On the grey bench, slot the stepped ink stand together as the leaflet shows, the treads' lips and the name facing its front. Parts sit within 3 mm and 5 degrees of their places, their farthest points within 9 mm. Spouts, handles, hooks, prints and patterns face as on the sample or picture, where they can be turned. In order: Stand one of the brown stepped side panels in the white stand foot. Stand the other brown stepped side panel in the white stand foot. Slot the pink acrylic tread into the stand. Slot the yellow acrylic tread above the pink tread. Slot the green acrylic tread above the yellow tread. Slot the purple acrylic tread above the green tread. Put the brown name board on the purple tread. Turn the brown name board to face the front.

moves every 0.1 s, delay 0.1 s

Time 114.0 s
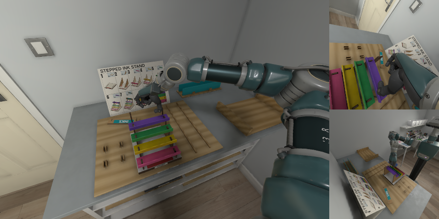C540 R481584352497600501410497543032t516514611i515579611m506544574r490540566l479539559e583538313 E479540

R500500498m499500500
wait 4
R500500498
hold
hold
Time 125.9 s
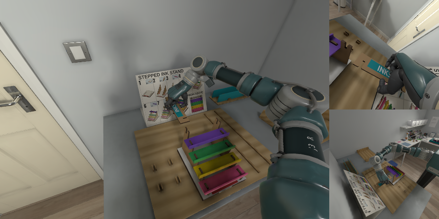C540 R514595367499600501404500474024t516520607i517573608m506545563r490542556l478541551e585551314 E479540

R526483470499538499500e546498454
R523487469499537500500
R521490470500537500500
R519493471500538499500
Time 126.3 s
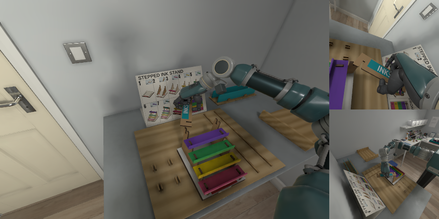C540 R524589356500600501403500525024t516520607i517573608m506545563r490542556l478541551e603551296 E479540

R518494473499538499500
R517495474499538500500
R517497475499538500500
R515498477500535499500
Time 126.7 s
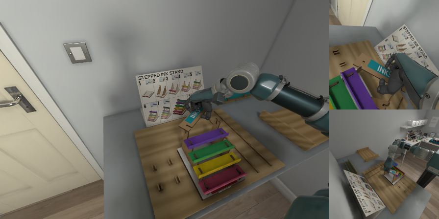C540 R531587347500600501425500566024t516520607i517573608m506545563r490542556l478541551e613556281 E479540

R512500481500531499500
R508503487500524499500
R505505492499517500500
R502503495
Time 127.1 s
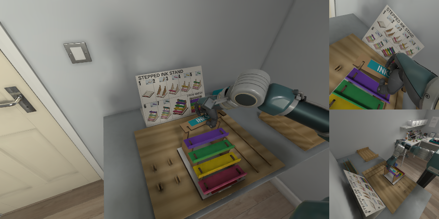C540 R536587340501600501459500591024t516520607i517573608m506545563r490542556l478541551e616558275 E479540

R500501497500503500500
hold
R499499499500500499500
hold
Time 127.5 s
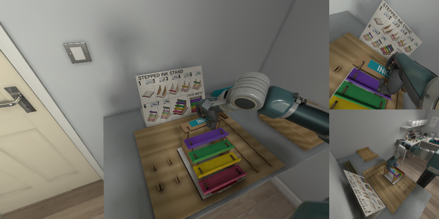C540 R537588339501600501467500594024t516520607i517573608m506545563r490542556l478541551e616558274 E479540

hold
hold
R499505500499500502500
R498511502499500505500
R497514503499501506500
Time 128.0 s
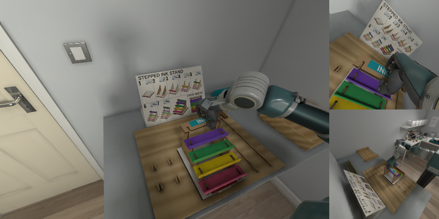C540 R537589339500600500466500594024t516520607i517573608m506545563r490542556l478541551e616558275 E479540

R498512502500501505500
R498509500
R499506499
R499503499
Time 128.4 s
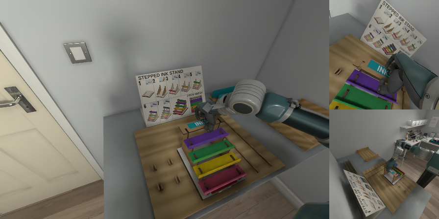C540 R536593340494600499467499594024t516520607i517573608m506545563r490542556l478541551e616559272 E479540

R499501499
hold
hold
Rt500504499i501496499
Rt499500500i500499500
